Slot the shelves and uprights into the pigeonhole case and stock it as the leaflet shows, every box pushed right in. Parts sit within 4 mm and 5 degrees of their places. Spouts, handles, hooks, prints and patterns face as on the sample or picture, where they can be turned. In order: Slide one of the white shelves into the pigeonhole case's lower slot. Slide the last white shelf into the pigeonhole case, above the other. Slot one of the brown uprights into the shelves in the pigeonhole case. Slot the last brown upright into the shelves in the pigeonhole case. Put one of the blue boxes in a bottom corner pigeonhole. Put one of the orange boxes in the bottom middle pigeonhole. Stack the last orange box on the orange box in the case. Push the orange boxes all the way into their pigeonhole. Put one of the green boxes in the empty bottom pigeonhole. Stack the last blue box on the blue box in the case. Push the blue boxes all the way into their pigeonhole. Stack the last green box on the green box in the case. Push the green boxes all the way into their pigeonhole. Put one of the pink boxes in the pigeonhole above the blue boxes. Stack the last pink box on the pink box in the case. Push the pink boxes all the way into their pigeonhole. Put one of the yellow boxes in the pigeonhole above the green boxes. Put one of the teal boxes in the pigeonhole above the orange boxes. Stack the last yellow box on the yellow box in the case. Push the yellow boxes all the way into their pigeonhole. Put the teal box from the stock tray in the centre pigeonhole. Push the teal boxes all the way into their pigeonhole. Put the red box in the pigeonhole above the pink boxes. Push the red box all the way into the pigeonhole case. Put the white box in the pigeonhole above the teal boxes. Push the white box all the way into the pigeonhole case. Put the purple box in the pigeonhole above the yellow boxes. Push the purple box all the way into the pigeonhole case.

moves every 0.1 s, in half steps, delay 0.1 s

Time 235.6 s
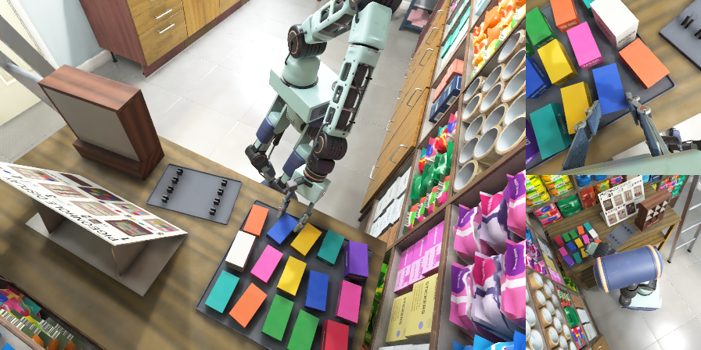C555 R534696343475593471424500565052e567561415

R479444516501498498500
R459434532501496498500
R435444548503494499500
R421462561504492498500
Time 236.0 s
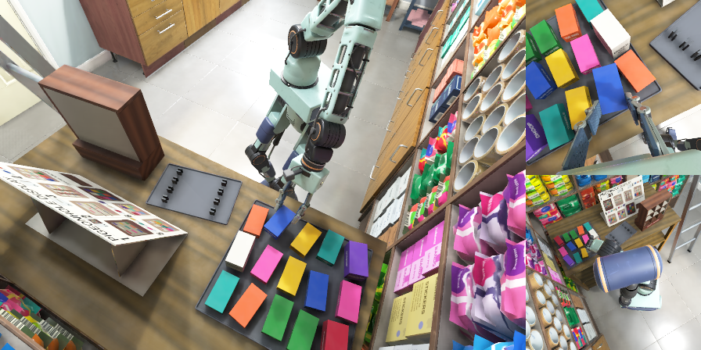C555 R529685347476593471423500564052e561553423

R415476569505492496500
R414480573507494495500
R418486575507494495500
R416488574507494495500
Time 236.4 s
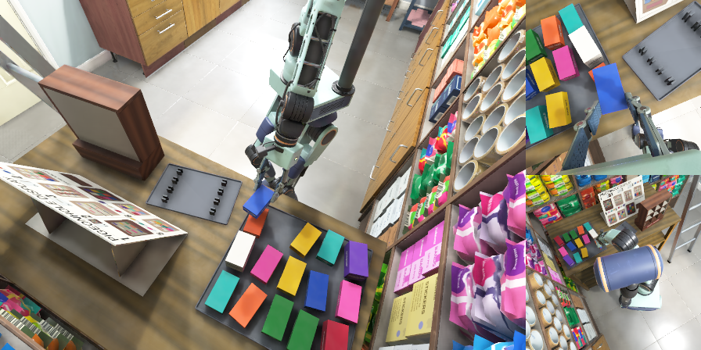C555 R512678361481594473420500560052e545544433

R417490577507494495500
R419490578508494498500
R419492581508494498500
R420494579505494499500
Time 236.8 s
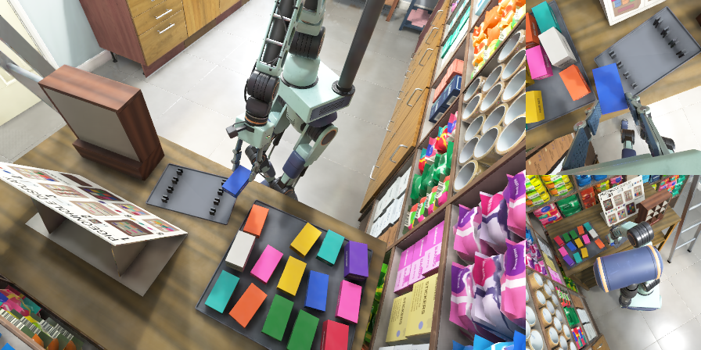C555 R495676378485596477417500556052e532540444

R419496581504494498500
R420496583503494499500
R423498583502494501500
R423498583499492502500
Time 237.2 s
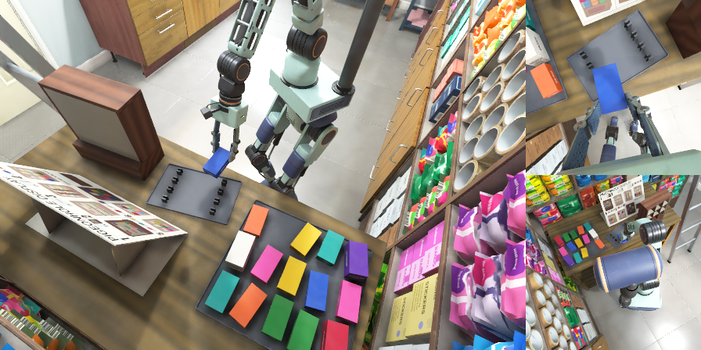C555 R478675395488597479415501552052e523539453

R421498582496492502500
R420500583495494504500
R423502583494494506500
R423502583494494506500
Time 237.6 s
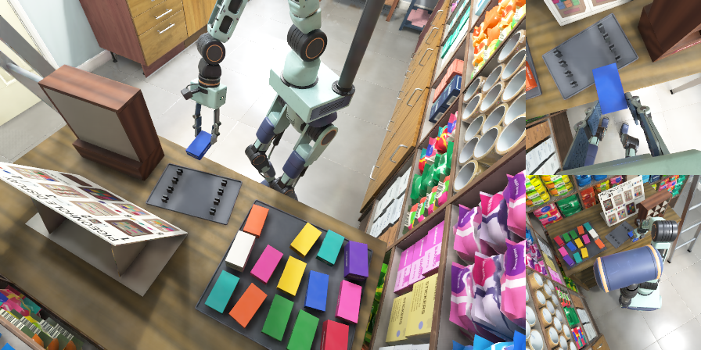C555 R461674413488596476412501547052e516539463

R421502582493494505500
R419502581494492503500
R419502578495492504500
R414504573495494504500
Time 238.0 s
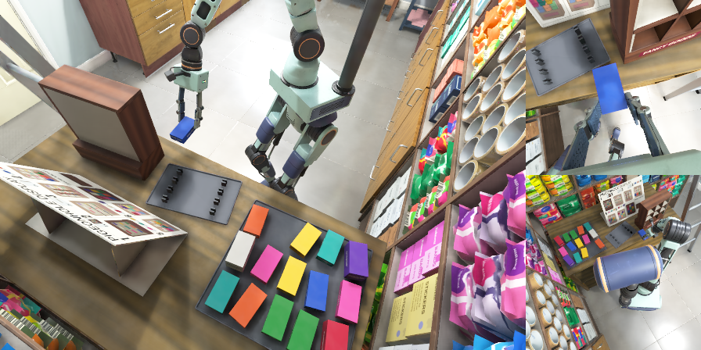C555 R444675431487594470410501543052e507542474

R411504555495494504500
R410506536496494502500
R435504504
R463502484499498502500
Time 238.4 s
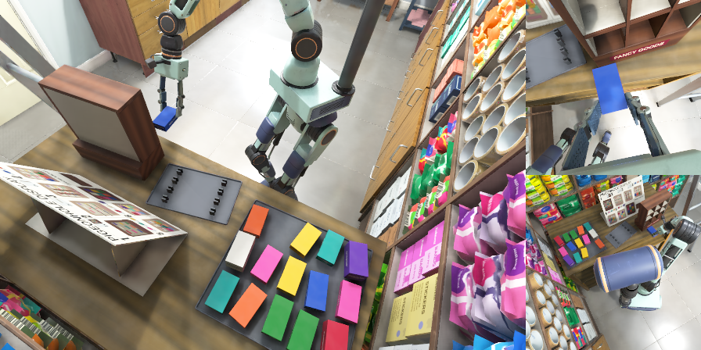C555 R425676443487593466407501538052e496548483

R488498481
R498500492
hold
hold
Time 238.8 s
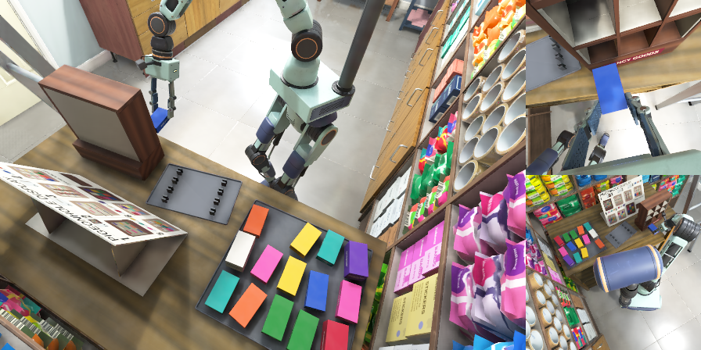C555 R420676441487593465407500537052e492551482

R500498500500500500500
hold
hold
hold
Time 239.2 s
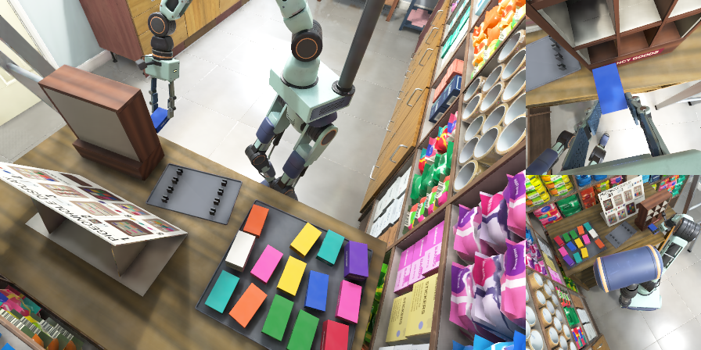C555 R420676440486593465407500537052e492551482

R494498487e495504485
R485498470499498497500
R479498451
R475498442
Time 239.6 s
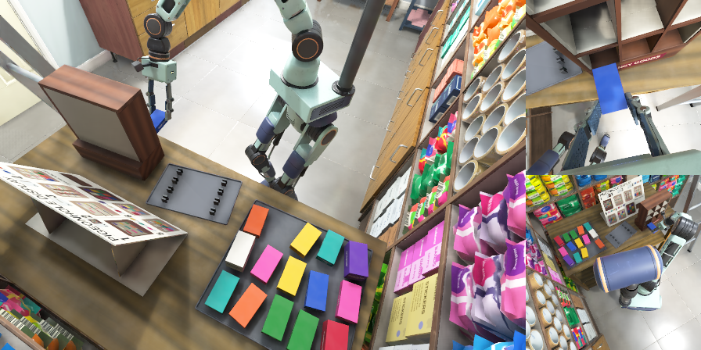C555 R418676436488593465407501536052e491552479

R475498435
R476500438
R480504450
R488506465
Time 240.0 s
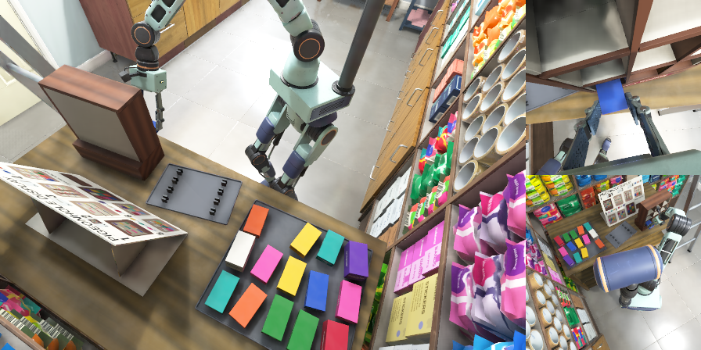C555 R413676423488593465407502536052e487555472

R494510483
R499510495
R500506500
hold
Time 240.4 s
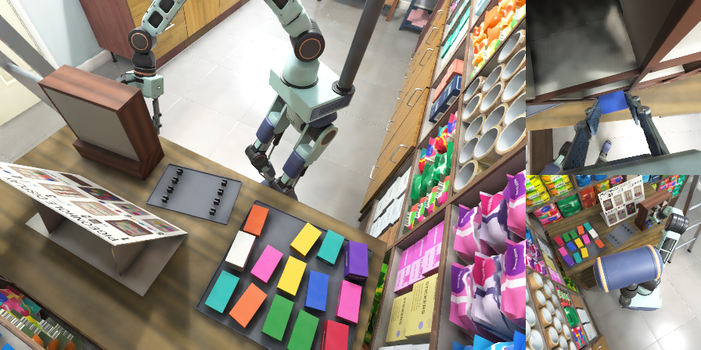C555 R412678420488593465407502536052e485558469

hold
R500500500500500500515
hold
hold
hold
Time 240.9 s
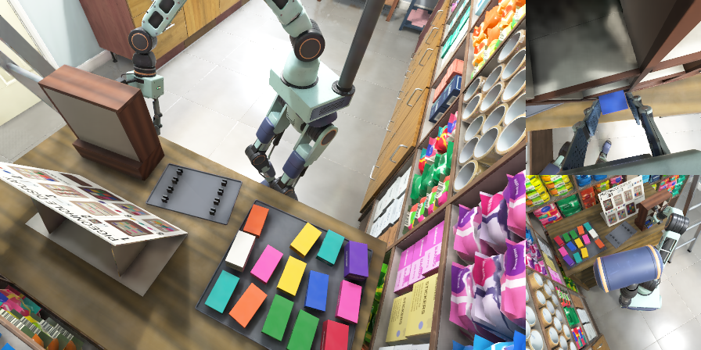C555 R412678419488593465407501536061e485558469

hold
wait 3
R501486505
R506468513
R523448516
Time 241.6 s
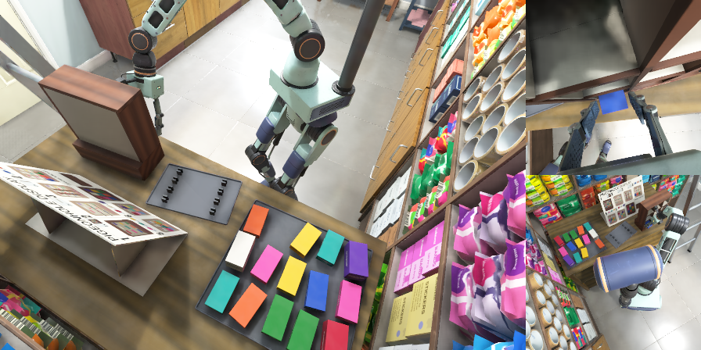C555 R412677420488593465407501536067e485557470

R543438509
R569452491
R592472476
R600486465501498498500
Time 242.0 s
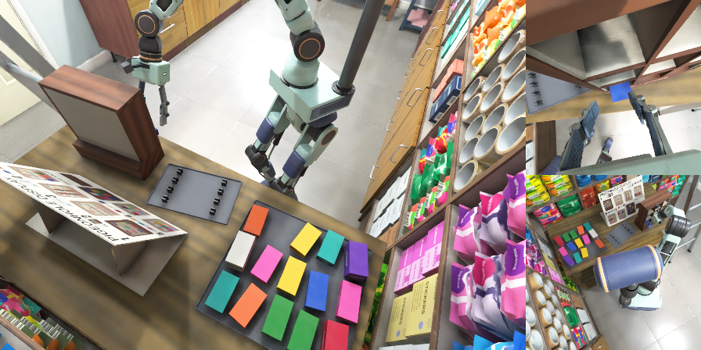C555 R421666421488593465407501536067e496548471

R601490461
R598494457500498500500
R600498454
R599500453
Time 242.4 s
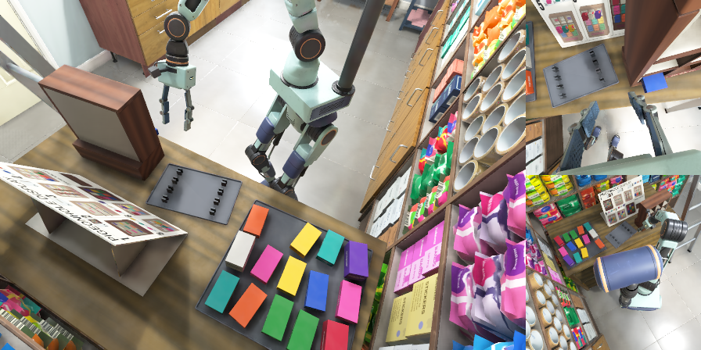C555 R442663413487593465407501535067e510541470

R595502451499498497500
R594504448499496497500
R594506445
R593508443500498500500
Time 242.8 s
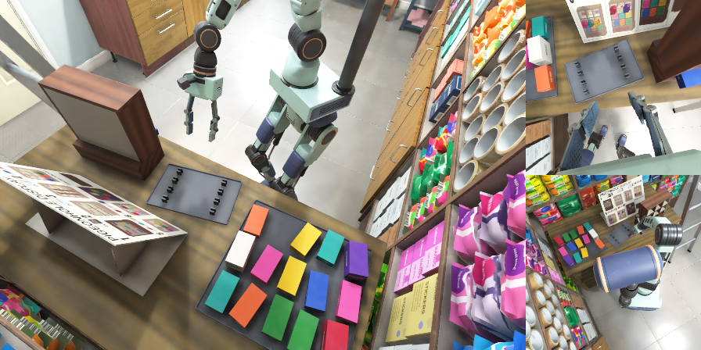C555 R463664402488593465406501534067e521537467

R589510441
R588512440
R585514436498498499500
R583518435
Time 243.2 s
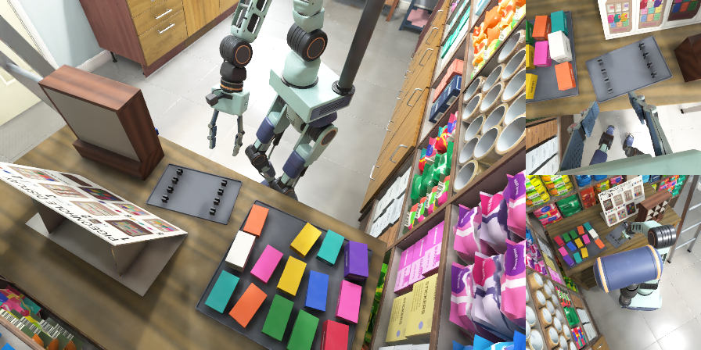C555 R483666389488593465406500534067e527536462

R581520431
R577524426500498500500
R573530424
R564534424
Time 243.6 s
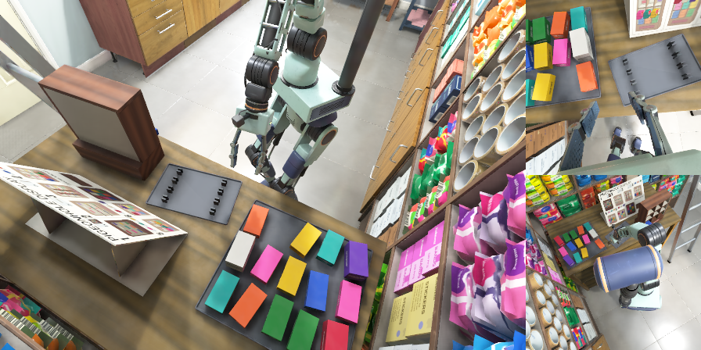C555 R500670374488593465405500532067e531538452

R555538428498498499500
R535534446
R517526466
R506514485
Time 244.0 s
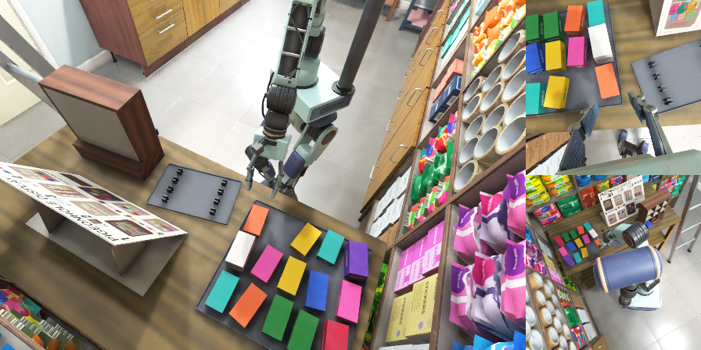C555 R511678360488593465405500532067e535543437

R502504497
hold
hold
hold
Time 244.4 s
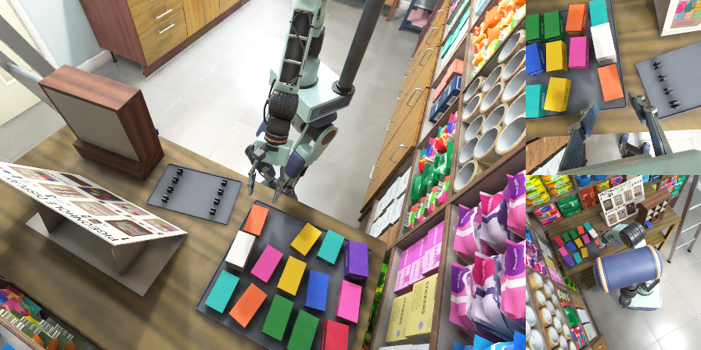C555 R512680358489593464405500531067e535544434

hold
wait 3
R499516495
R498532487
R498548480
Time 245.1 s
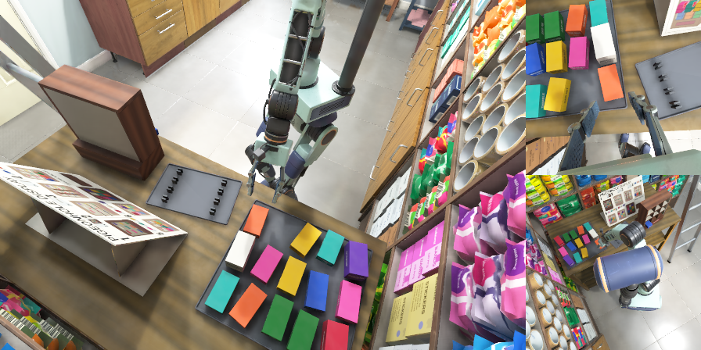C555 R512681358489593464405500531067e535545433

R496554479
R493554480
R494546483
R494534490
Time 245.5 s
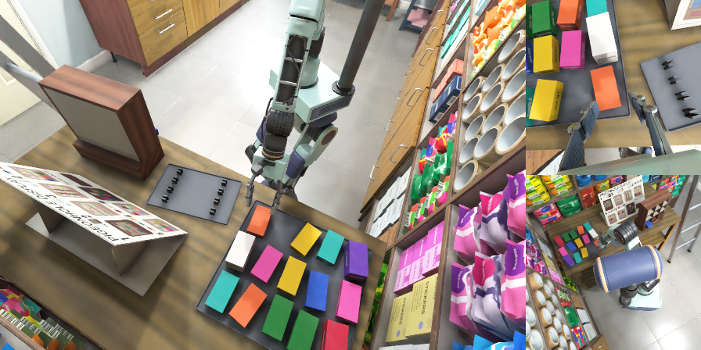C555 R511691353489593464405501531068e532552424

R497530498503502502482
R496522502
hold
hold
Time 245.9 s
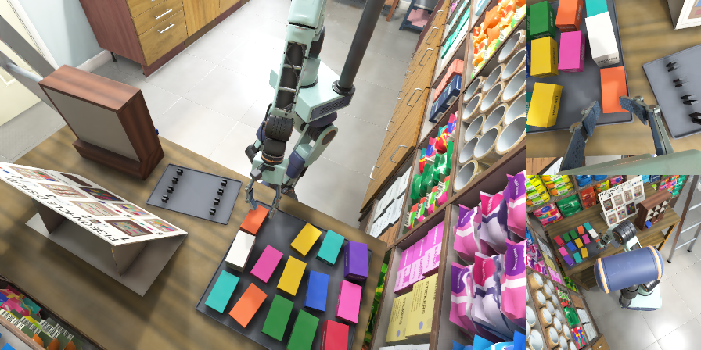C555 R511693351488592463405501532060e532554421

hold
hold
R502512504502498501497
hold
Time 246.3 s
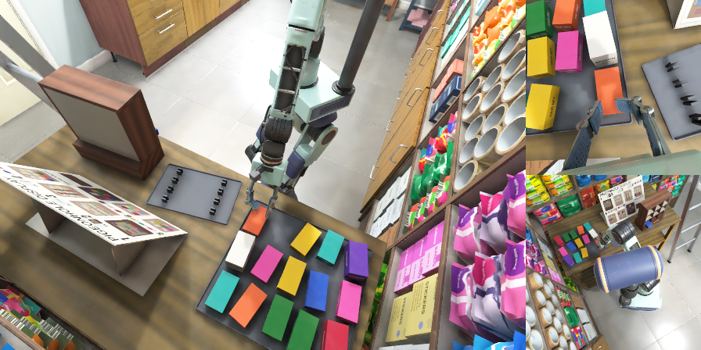C555 R510695351488592464406500533046e532554421

R505510503503498499500
R505510503
hold
hold
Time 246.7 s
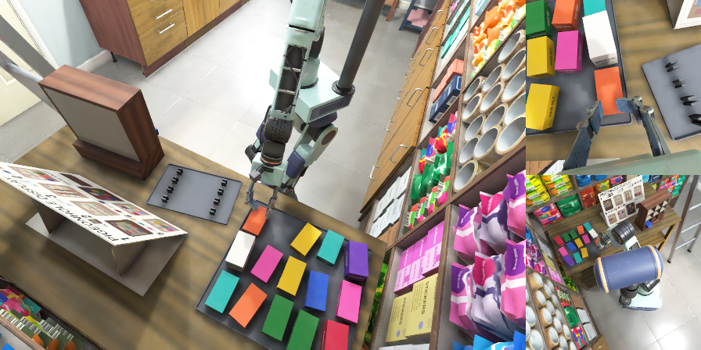C555 R510695351488592464405500533045e533555421

hold
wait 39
R504494505
R500476507
R484452521
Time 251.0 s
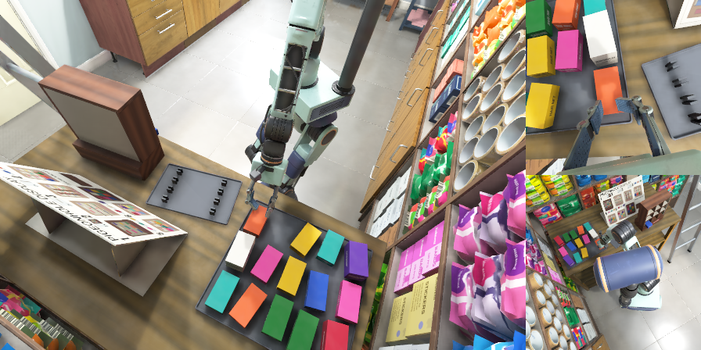C555 R510694352488593465405500532045e533554421

R461442540
R447454553503500499500
R464478535
R490496510
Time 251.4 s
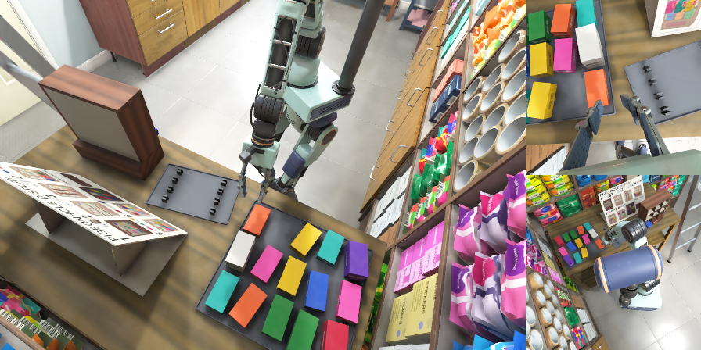C555 R502683360488593465405500532048e528547432

hold
R500498500500500500517
R507488500501502498500
R522478499503504499500
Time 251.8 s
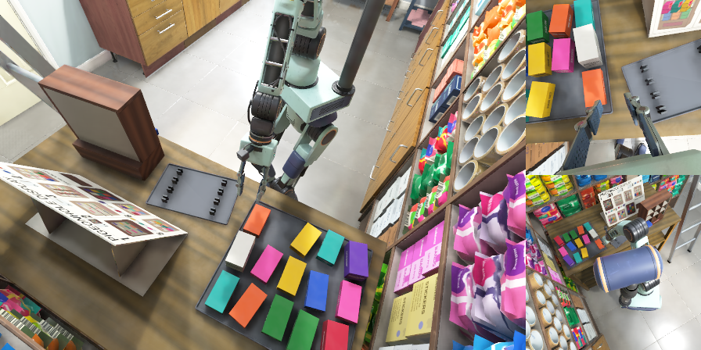C555 R502683360489593466405500532050e527546434

R544470491505508499500
R561472482509512496500
R551490479509510496500
R529514482507508500500
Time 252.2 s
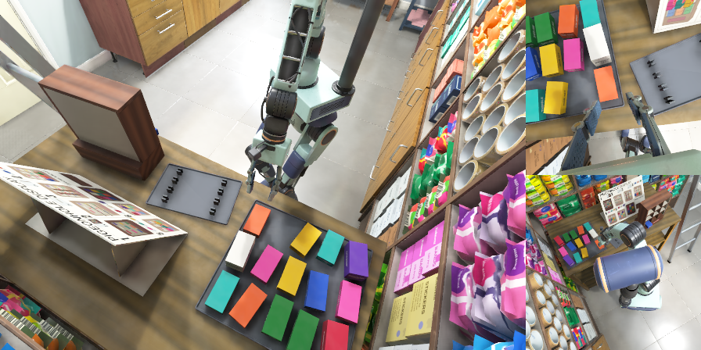C555 R512677358488595471408501538064e535544435

R509518489503504499500
hold
hold
hold
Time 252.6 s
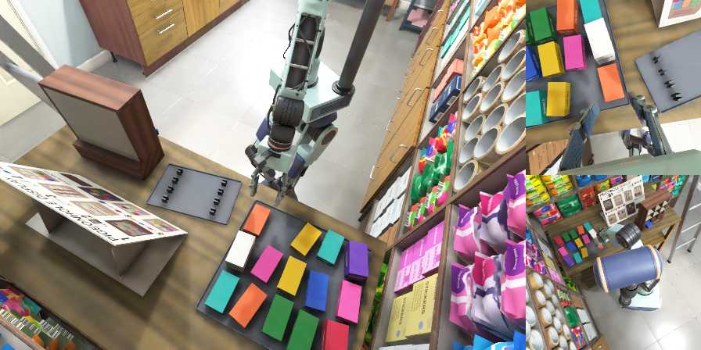C555 R514680356488596473409500541067e538546431

hold
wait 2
R498514496
R496532491
R494548487
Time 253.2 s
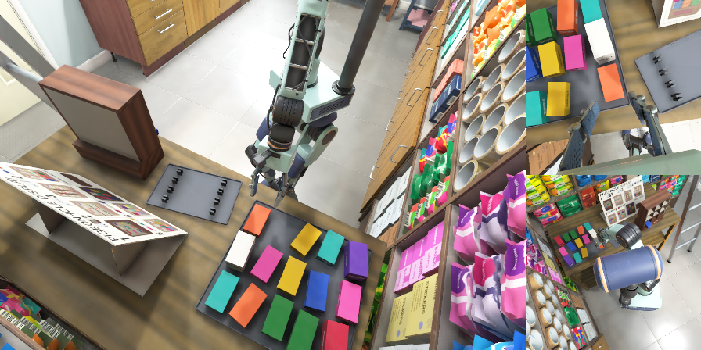C555 R514681356488596473409500540067e537547430

R493554484
R493554484
R494548487
R497530494
